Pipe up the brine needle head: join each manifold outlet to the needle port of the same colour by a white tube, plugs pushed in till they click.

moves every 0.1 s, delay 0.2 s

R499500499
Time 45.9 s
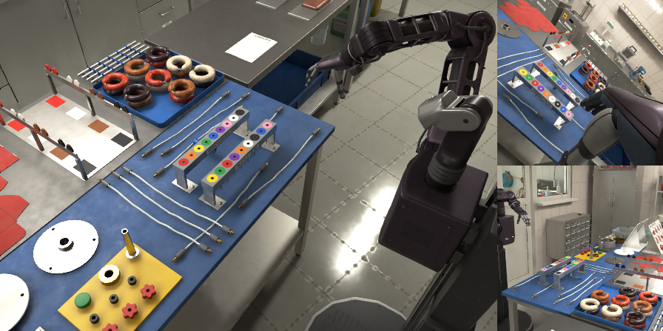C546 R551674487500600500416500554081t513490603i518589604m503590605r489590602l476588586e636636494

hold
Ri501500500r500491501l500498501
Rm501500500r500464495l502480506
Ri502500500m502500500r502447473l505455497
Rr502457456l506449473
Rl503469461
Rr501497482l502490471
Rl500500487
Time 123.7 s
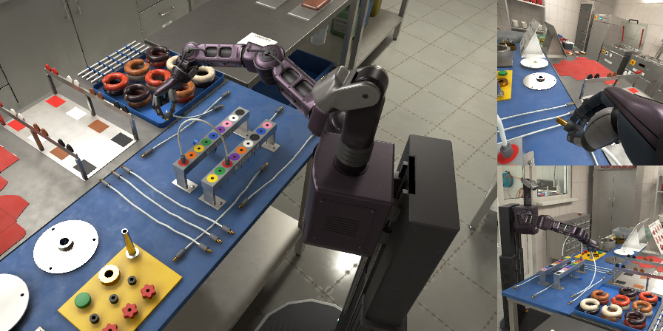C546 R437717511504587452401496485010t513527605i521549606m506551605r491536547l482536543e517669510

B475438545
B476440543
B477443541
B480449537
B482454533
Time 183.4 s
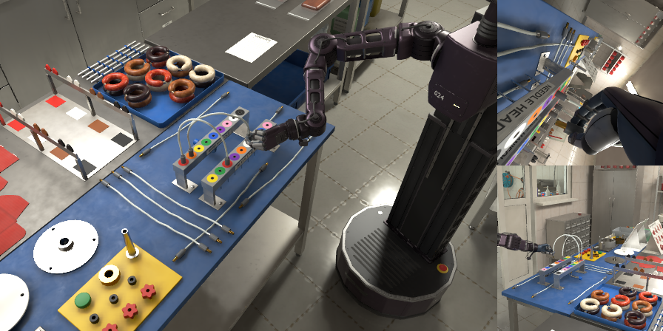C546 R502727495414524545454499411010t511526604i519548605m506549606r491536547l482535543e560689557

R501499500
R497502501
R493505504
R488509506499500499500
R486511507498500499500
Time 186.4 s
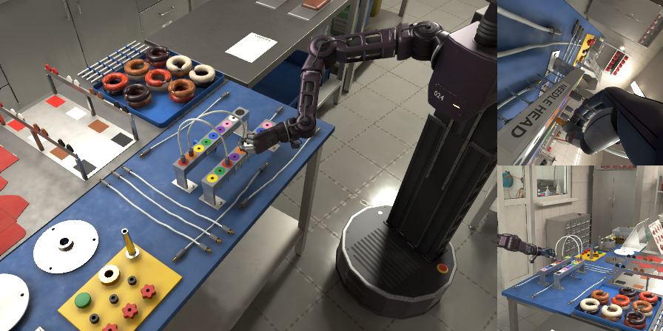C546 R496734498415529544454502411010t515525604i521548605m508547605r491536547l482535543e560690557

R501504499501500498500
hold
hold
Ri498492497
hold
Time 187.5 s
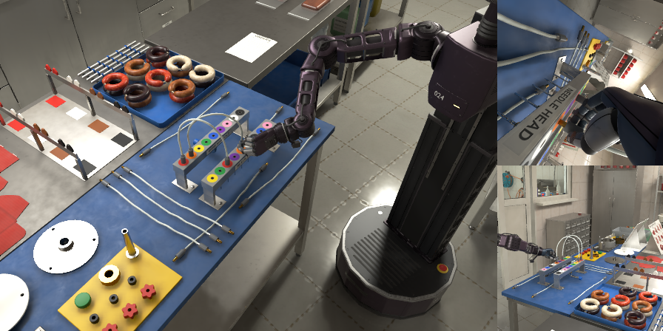C546 R496737497418534545454506411009t512526604i519548604m505548605r491536547l482535543e560690556

R500510501i499485493m499482490
hold
hold
Ri496489495m499481489
hold
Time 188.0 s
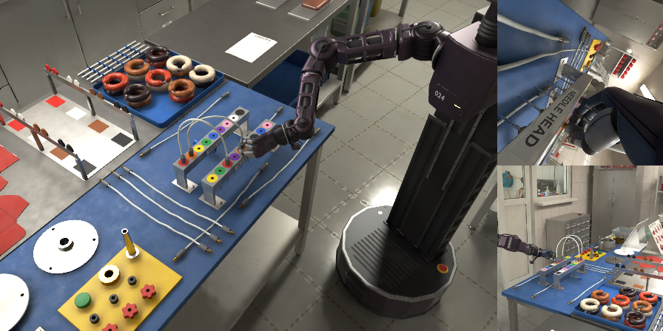C546 R496738497417534545454506411008t511526604i522546604m505548605r491536547l482535543e560692556

hold
R501503502t503519493i498494498m500490495
R500501501t501500500i501500500m501500500
R500500501t500498500i501502500m501502500
R500499501t500496500i501503500m500504500
Rt501496500i500506500m500507500r500500501l500500501
Rt502497500i500506500m500506499r500498505l501497503
Rt502500501i498506501m500503500r500499504l500499503
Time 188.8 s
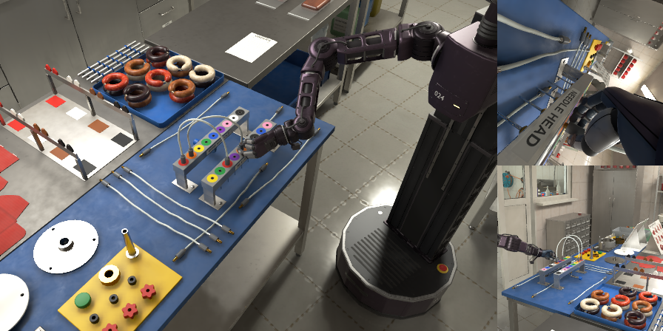C546 R496739497418534545454506411014t510523604i523549605m505551606r491536547l482535543e560692556

R502498499500500501500i498502501r500498504l501499505
R502497500500500502500r500500504
R502495500500500503500t500501500i499499500r500500504l501499503
R501489502499500506500l500499502
R500484503499499509500
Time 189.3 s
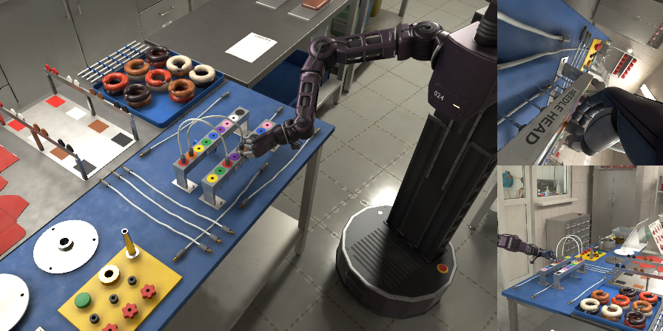C546 R496738497417534545454506411022t512522605i521556606m505556606r492534552l482533548e560692556

R499484503499499509500r500500501l500500501e500496505
R498488503500500506500e499495501
R499493501
R500497500
hold
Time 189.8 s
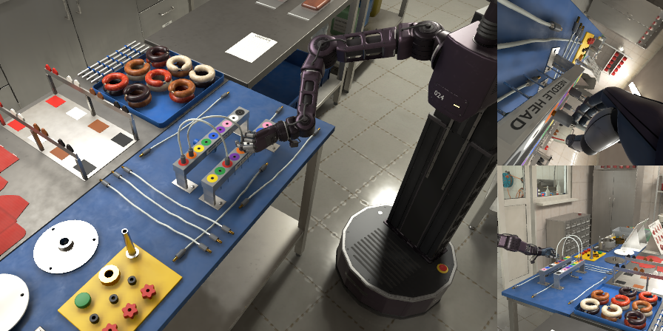C546 R495732499414525544454500411021t512523605i520555605m505556606r492534555l482533550e560690558

Rt500506500i500495500m500494500
hold
Rt500506500i500494500m500494500
Rt500505500i500494500m500494500
Rt500505500i500494500m500494500
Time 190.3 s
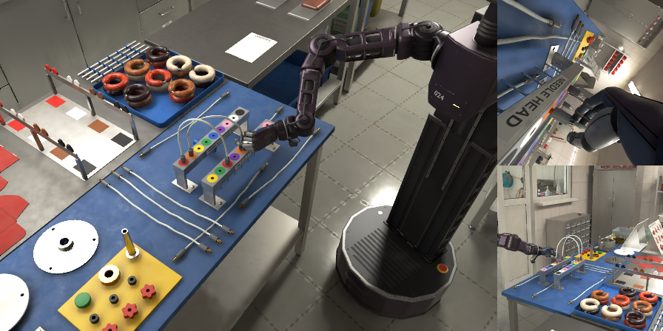C546 R494732499414525544454500411011t512527605i520551606m505551606r492534555l482533550e560690558

Rt500505500i500494500m500494500
Rt500506499i499494499m500495499
Rt500504499i499497499m500498499
Rt501509497i498494498m500496498r500500499l500500499
Rt501511496i498492497m500495497r500500497l501500498
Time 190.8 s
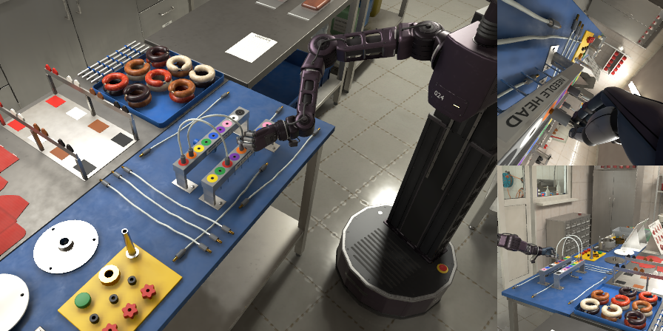C546 R494732499414525544454500411000t513533605i521545606m505543605r492534555l482533550e560690558

Rt501509497i499493498m500496498
Rl501500498
Rr500500498l501500498
R502501500r500500498
R502503501t501511496i497492497m499497498r500500498l500500498
R502507501t501512495m499496498r500500498l500500498
R501510501t501514494i497491496m499495497r500500498
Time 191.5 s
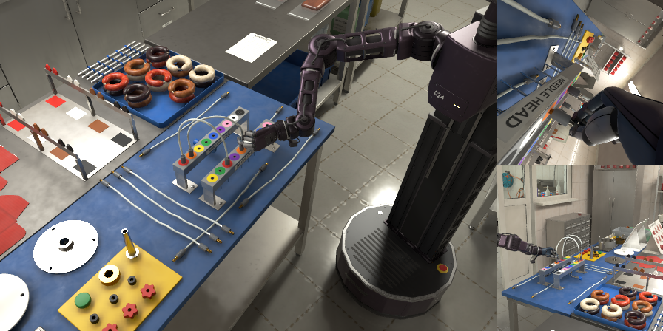C546 R494732499414524544454500411000t513535604i521545606m505541604r492534551l483533547e560690558

R501512501t502515494i498490496m500494497r500500498l500501498
R501515501t503516493i498489495r500501498
R501517501i498489496m500493497
R502519501t503516493l500501499
R502519501r500501499
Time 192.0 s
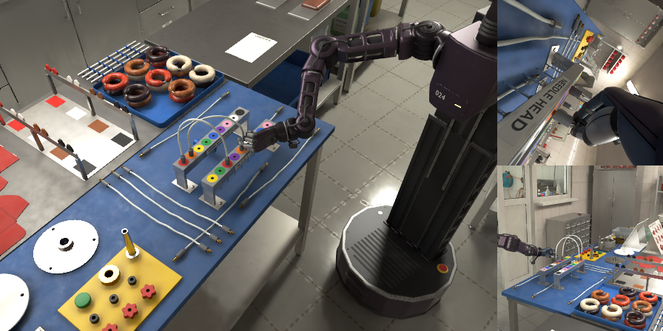C546 R494733499413523544454498411000t511536604i520544606m506541604r492534548l482534544e560691557

R503518501
Rt503517493
Rr499501499
Rl500501500
Rt502516493
R505512499t501509496i499495497m498498497r500500501l500500501
R505510499t500494500i500507500m499510500r500498506l501497503
R505506498t500484501i501515501m500517501r500499505l501498506
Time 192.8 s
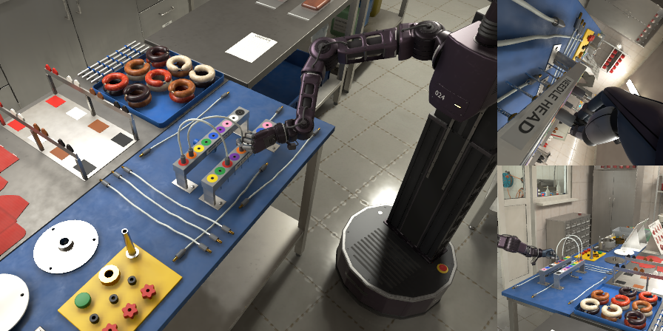C546 R493735500414523545454498411000t513536604i520544606m507541605r491536547l482535543e560692557

R506500496t500483501i501516499m501517501r500499506l500499503
R504495495i501513499m500510501l500500502
R502487497i500505499m499504500l500500501
R502490499i499500500r500500502
R501493500i500498500l500500501
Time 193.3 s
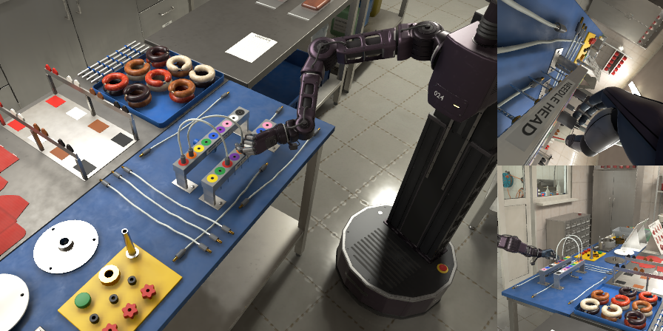C546 R495735499414525544454500411026t513521604i520560605m506558605r491534554l482533548e560692557

R501497500l500500501
R502498499
R505497497l501500501
R509495496
R513491495
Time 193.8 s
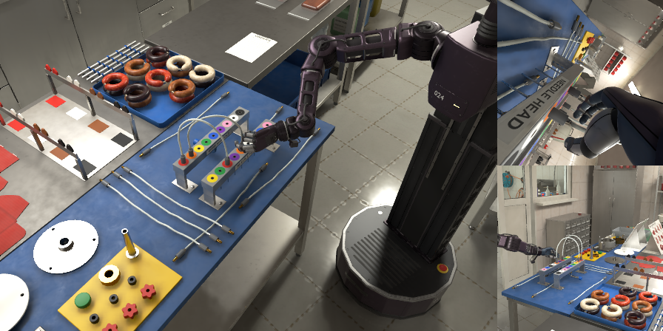C546 R495732499414525544454500411028t513519604i520560605m505559605r491534556l482533549e560691558

R516489497498501498500
R515486502495503494500
R513484510492505489500e500485516
R507483522488507484500e502481526
R503484533484508480500
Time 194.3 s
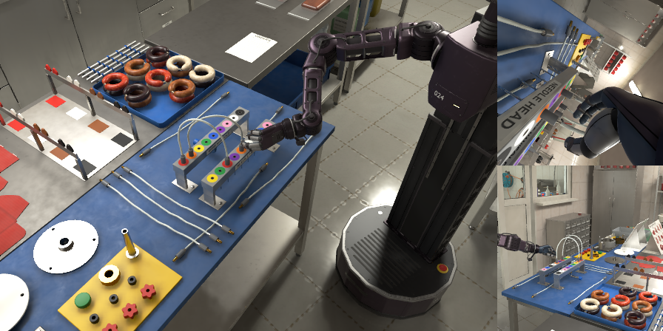C546 R500729497415529545453499412028t513519604i520560605m505559605r491534556l482533550e560689559

R500484541480509477500
R498483545478510476500
R498483546476510476500
R498484545476509477500
R498485546475508478500
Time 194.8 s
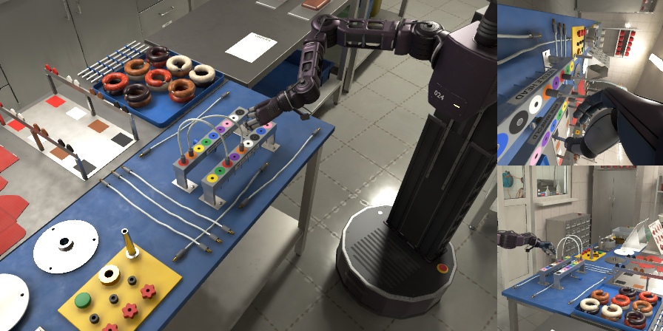C546 R502722513437565542440494420028t513519604i520560605m505559605r491534556l482533550e563681576

R497485545475508480500
R498487540477507483500
R498489533480506486500
R499493524486504490500
R500495515491502494500
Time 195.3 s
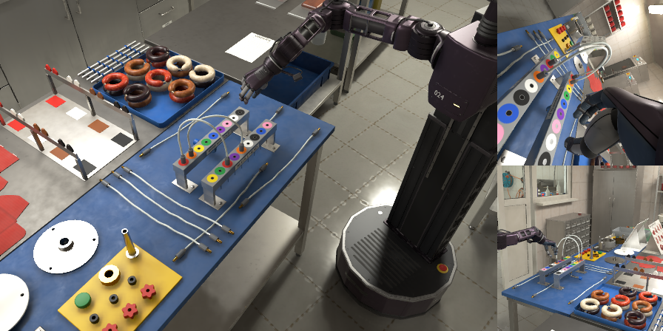C546 R501716534469594516427487433028t513519604i520560605m505559605r491534556l482533550e573676595

R501498506496501497500
hold
R501500499
R501500499500500500500
hold
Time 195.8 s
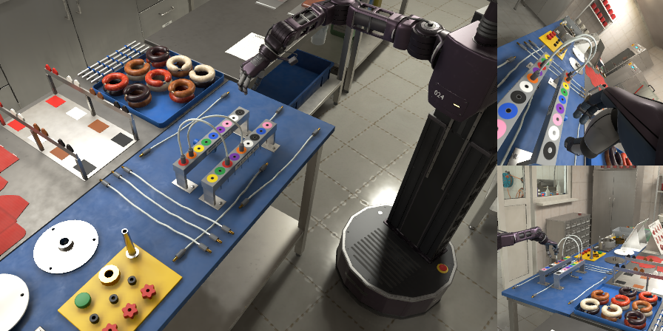C546 R501714540479598502423485438028t513519604i520560605m505559605r491534556l482533550e577675599

B502500499
B508502496
B516506492
B526509488
B535512484
B543514480
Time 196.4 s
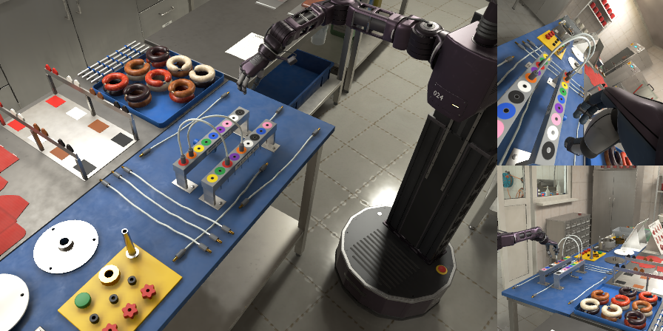C546 R500714541479598502423485439028t513519604i520560605m505559605r491534556l482533550e576675598

B550516476
B556518474
B562520471
B566521469
B568521468
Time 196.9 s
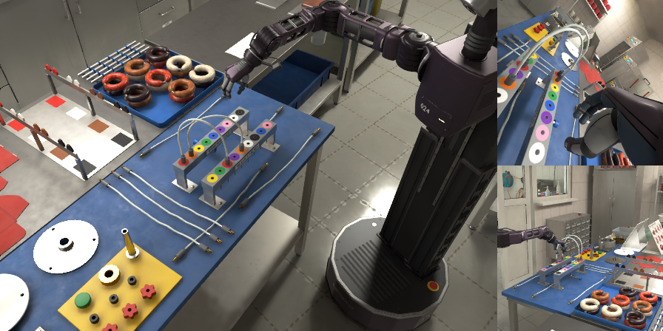C546 R486714534479598504418485444028t513519604i520560605m505559605r491534556l482533550e567675586

B570522467
B570522467
B570522467
B566521469
B564520470
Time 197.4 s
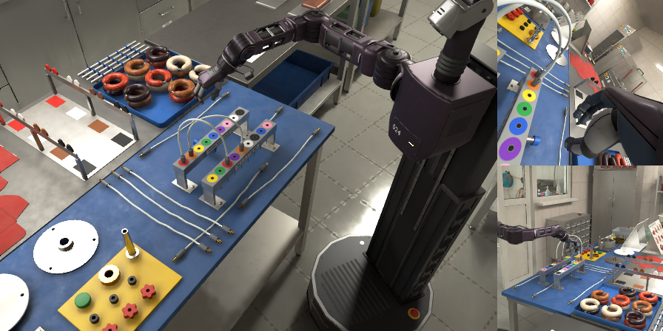C546 R465714527480598506412485454028t513519604i520560605m505559605r491534556l482533550e551675569

B559518472
B553517475
B547515478
B539513482
B531510485
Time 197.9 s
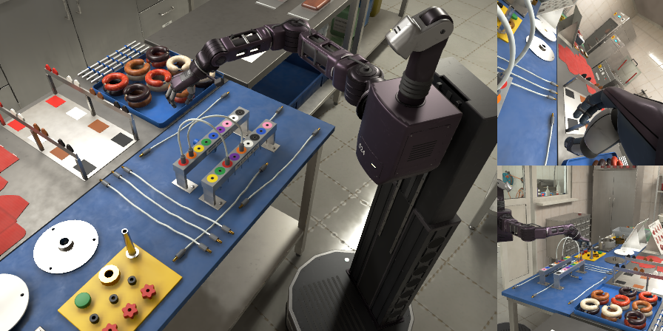C546 R445715522481598508408485464028t513519604i520560605m505559605r491534556l482533550e535675556

B523508489
B514505493
hold
hold
hold
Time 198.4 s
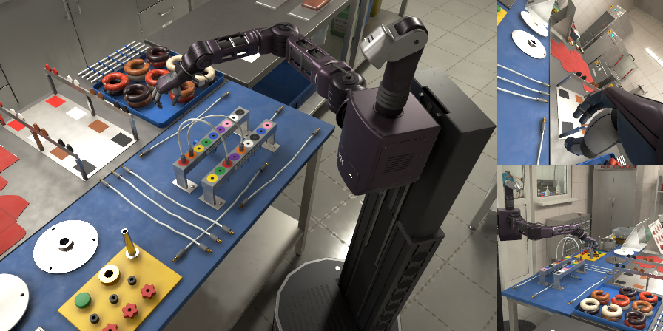C546 R435715521482598509406485468028t513519604i520560605m505559605r491534556l482533550e528675550

hold
hold
hold
hold
hold
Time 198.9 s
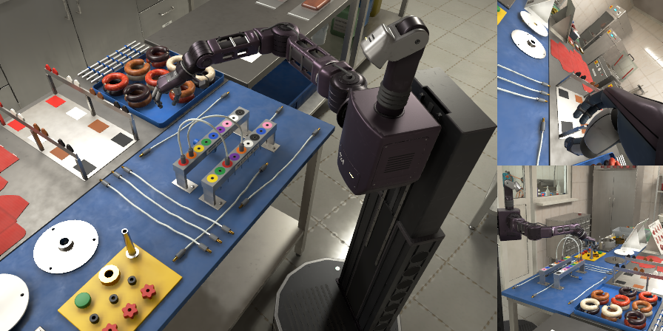C546 R436714521481598509406485468028t513519604i520560605m505559605r491534556l482533550e528675550

R500501500499503499500
R499504501497506498500
R497509502495511497500
R495513503492516496500
R492519504489522495500
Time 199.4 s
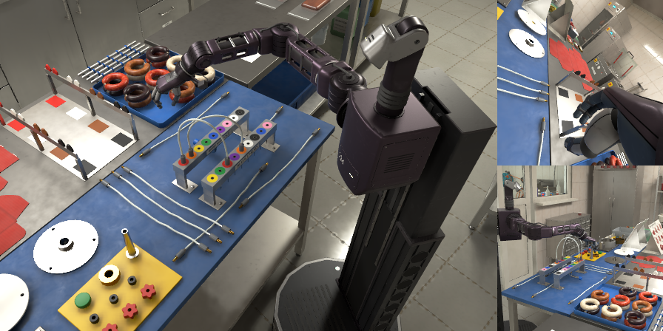C546 R435715521483598508405486472028t513519604i520560605m505559605r491534556l482533550e527675550

R489525506487526495500
R485533505486528496500
R480540505487529497500
R474548503488530498500
R470553502490529499500
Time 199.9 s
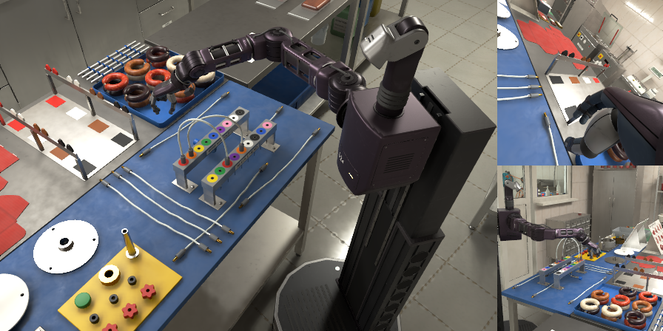C546 R431725523491599495401492509028t513519604i520560605m505559605r491534556l482533550e522678546

R472550501492526500500
R476543501493522501500
R483530500495516501500e481515474
R490519500497510501500
R495508500499505501500
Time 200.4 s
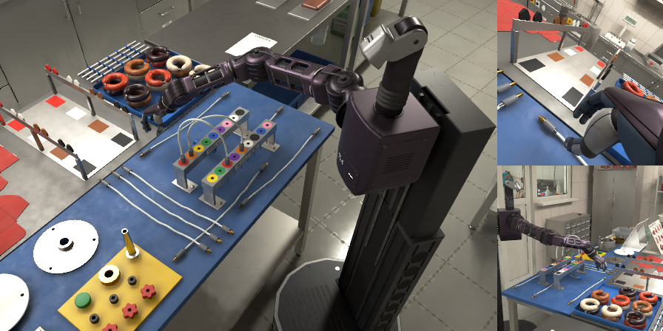C546 R418748525488598482414499552028t513519604i520560605m505559605r491534556l482533550e509689533

hold
hold
hold
hold
hold
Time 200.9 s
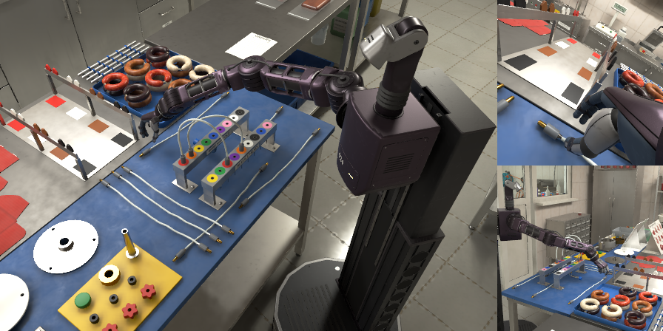C546 R415754525486597480420500559028t513519604i520560605m505559605r491534556l482533550e505691528

hold
R501498499
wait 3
R499504495500502500500
R497509491500503500500
R494516486500504500500
R492520486500505500500
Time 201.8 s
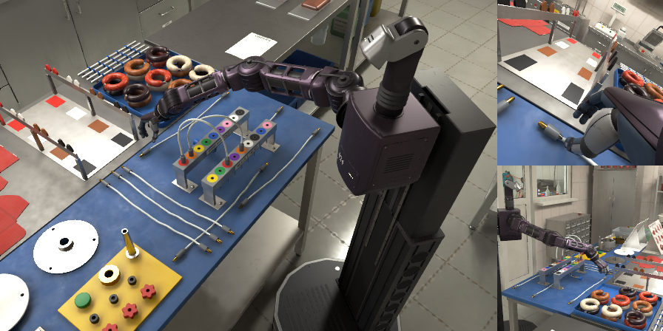C546 R415754524486597481420500560028t513519604i520560605m505559605r491534556l482533550e505691528

R494521489
R497520493501502500500
R500514497
R501510499
hold
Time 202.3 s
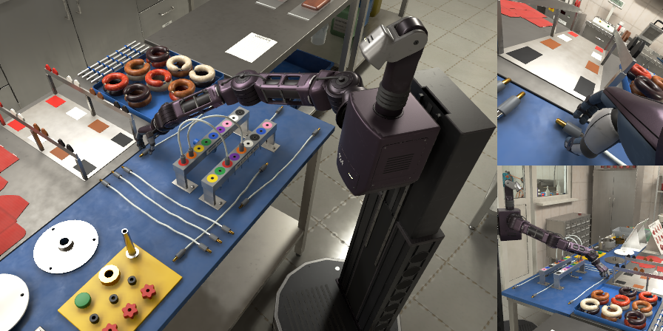C546 R411764519485597481424500564028t513519604i520560605m505559605r491534556l482533550e500697518

hold
R502502499m500501501
Rt500504500i500496500m500497501
hold
Rt500504500i500496500m500497501
Rt500504500i500496500m500496500
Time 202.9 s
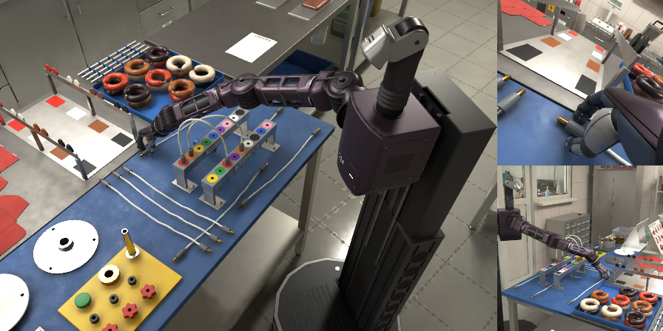C546 R411765519484597482424500564027t513519604i520559605m506558604r491534556l482533550e500699516

Rt500504500i500496500m500496500
Ri500495500m499496500
Rt500504500i500495500m499496501
Ri500497500
Rt500499500i500501500m500497501
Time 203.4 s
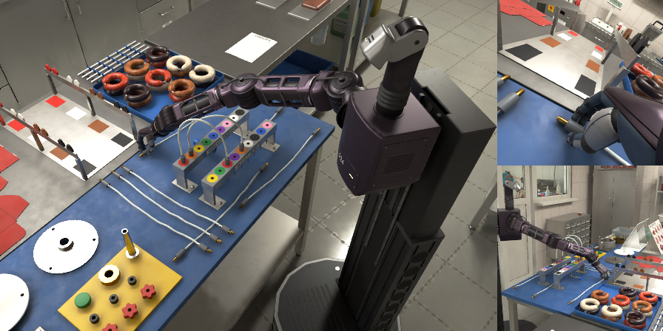C546 R411765520484597482424499565016t513525604i520553605m506555604r491534556l482533550e500699516

Rm500496501
Rt500505499i499496499m500499500
Rt501516495i499491497m500496498r500500498l500500499
Rt502524491i498488496m499492496l500500498
Rt503525489i498487495m499490495r500500497
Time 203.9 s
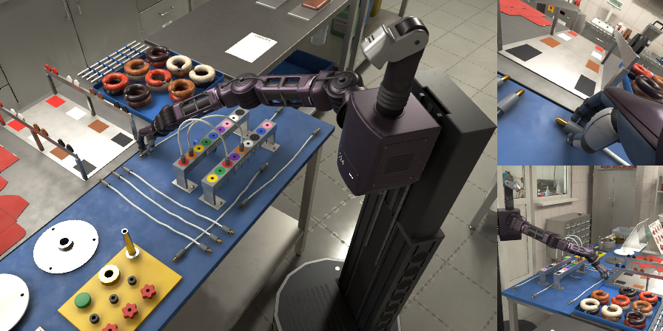C546 R411765520484597482424499565014t513525605i520551605m505551605r491534556l482533550e500699516

Rt503524490m499490496l501500498
Rr500500498l501501498
Ri497487495r500500498
Rr500500498l500500498
hold
Rr500500498l500500498
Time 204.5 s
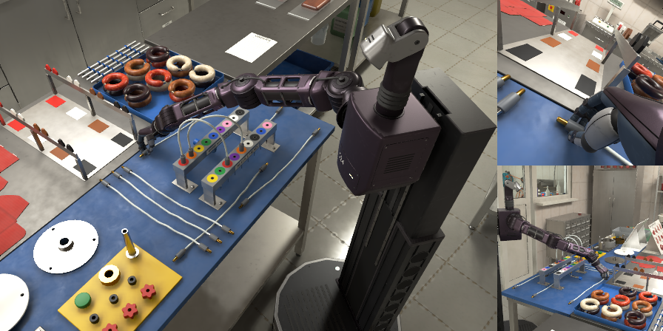C546 R411765519484597482424500565010t512528604i521550605m505552604r492534552l483534547e500699516

R502501499
R501498499
R501493499r500501498l500501499
R501486499
R502477498t503517494i498490497m500493497r500501498l500501499
R503471496502498499500t503516494
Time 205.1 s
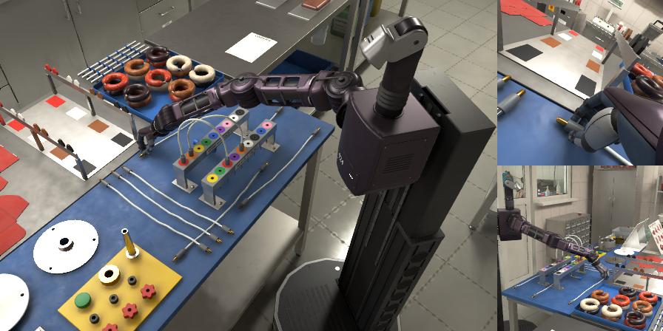C546 R411764519485597482424500564010t512528604i520550605m505552605r492534549l482534544e500698517

R504466492504494498500r500501499
R504462487507490496500
R505460481510486494500e499475507
R506458475514482493500
R508458470518477493500
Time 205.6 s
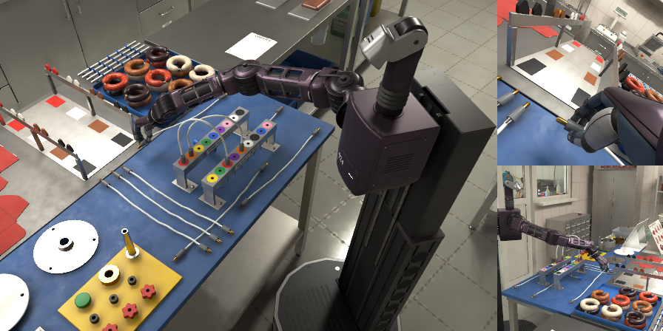C546 R412750516489599487418499558011t513528604i520551606m505552605r492536547l482535543e501691523

R509457466521474493500
R511458464522473494500t502519493i498488495m500492496
R511458463523473496500t503521492i498487495m499491496
R512459463523473499500t503524490i497486494m499490495
R512459463523473501500
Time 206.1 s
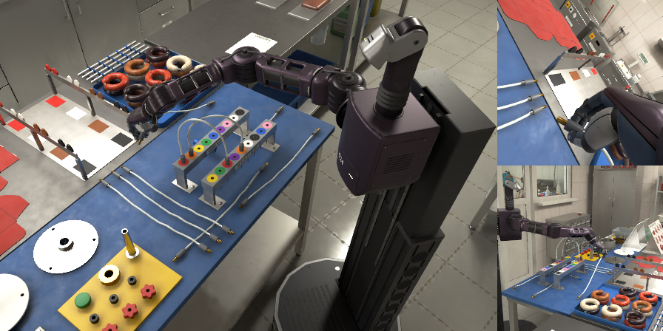C546 R416730503499599517402495521011t513528604i520550605m506552605r492536547l482535543e499680523

R513459464523474504500t503521491i498488495m500491496e499480498
R513459464523474506500t503519493i499489496m500493497e499479497
R513460465522474507500t502516494i499490496m500494497e500481498
R513462466520475508500e501485499
R513461468519476510500e502483500
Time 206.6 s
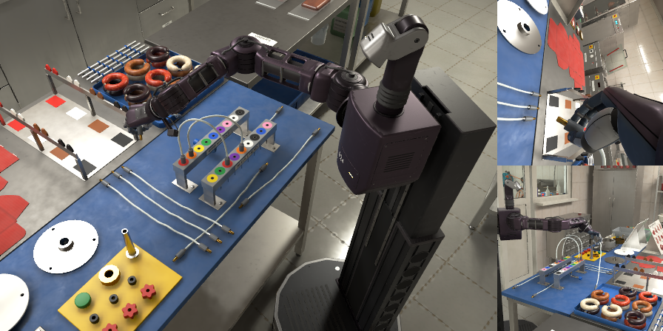C546 R421710487479585549404491475011t512528604i520550605m505552605r492536547l482535543e498670521

R513464470517477512500
R512468473514480512500
R510474478511483510500
R507481484508488508500
R505487489505492506500
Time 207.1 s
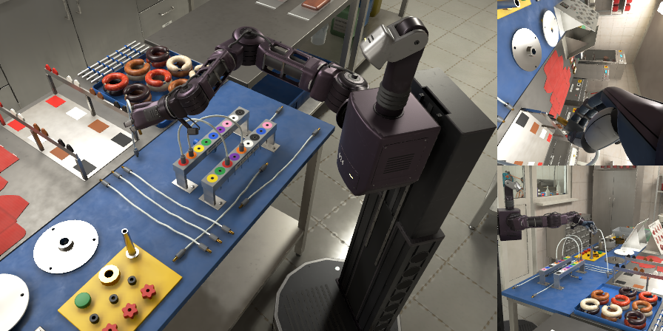C546 R425693473446563556422488439011t512528604i520550605m505552605r492536547l482535543e499663522

R503492493503495503500
hold
hold
hold
hold
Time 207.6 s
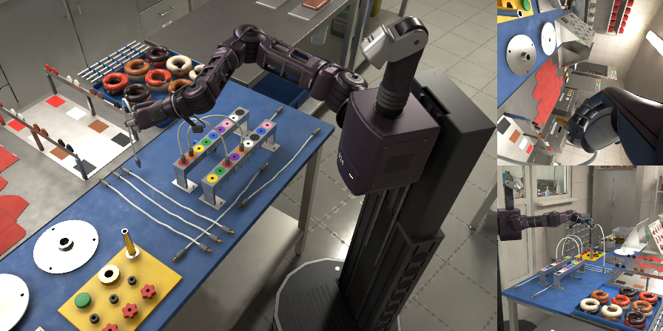C546 R426688469436555554430488430011t512528604i520550605m505552605r492536547l482535543e500662522

hold
R502500499
hold
hold
hold
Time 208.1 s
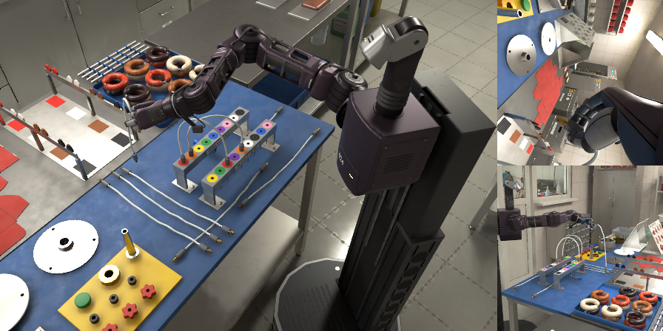C546 R426688469436555554430488430011t512528604i520550605m505552605r492536547l482535543e500662522

hold
hold
B495495500
B484486500
R503499502500500501500 B471475500
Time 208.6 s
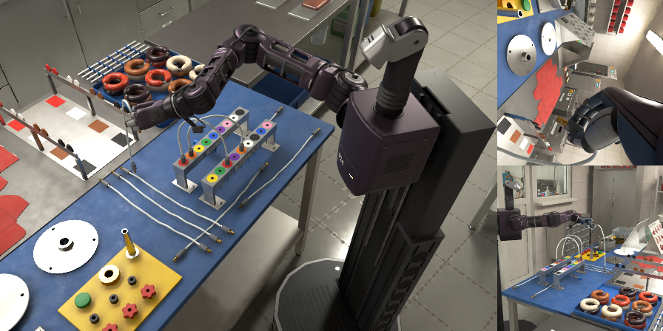C546 R426688469437556554430488430011t512528604i520550605m505552605r492536547l482535543e500662522

B463467499
B459463499
B462466499
B469473500
B482483500
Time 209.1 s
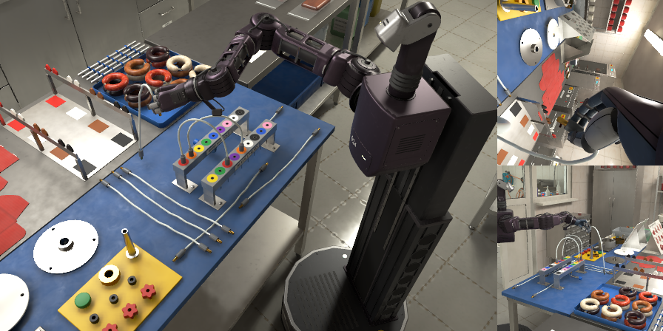C546 R439688489436555554430487430011t512528604i520550605m505552605r492536547l482535543e511662539

hold
hold
hold
hold
hold
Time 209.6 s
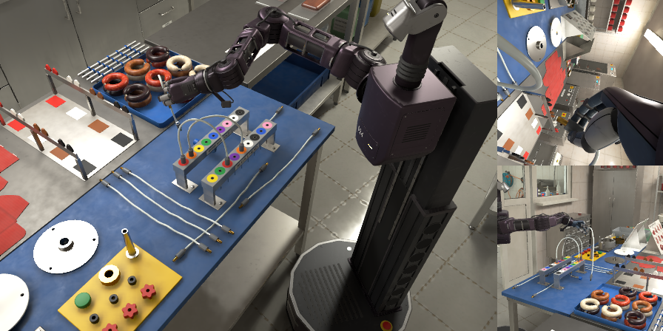C546 R443688494436555554430487430011t512528604i520550605m505552604r492536547l482535543e517662548

hold
R501499499
hold
hold
hold
